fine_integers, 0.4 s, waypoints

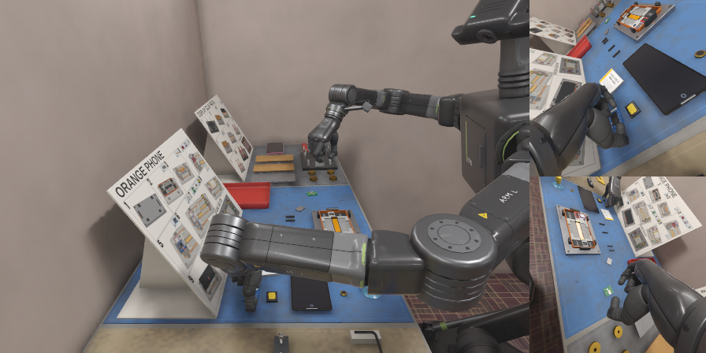R 479 -157 107, 0 0 -100, 55 84 0, 15, tips 18 26 106, 17 68 108, 7 44 74, -10 40 66, -21 39 59. L 575 360 -4, 0 0 -100, -12 99 0, 20, tips 17 -21 107, 17 -70 108, 6 -44 73, -10 -40 65, -21 -39 58. Base. Camera 399 875 470, 25 -90 -37, -97 -25 -5
47868,-15667,10739,-8978,-30067,22,1492,1774,2591,10619,1742,6763,10773,651,4403,7402,-969,4039,6566,-2113,3890,5929,57463,35973,-385,1952,-31349,-7,2047,1678,-2133,10654,1692,-7000,10750,631,-4361,7293,-1012,-4032,6469,-2129,-3933,5842,0,0,0

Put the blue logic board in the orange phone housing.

47879,-15675,10736,-8978,-30065,21,1502,1768,2586,10619,1747,6797,10768,652,4404,7413,-972,4107,6598,-2086,3905,5855,57459,35974,-405,1955,-31349,-10,522,1673,-2750,10469,1800,-6257,10552,632,-4361,6876,-1008,-4022,6070,-2102,-3985,5485,-2,3,3
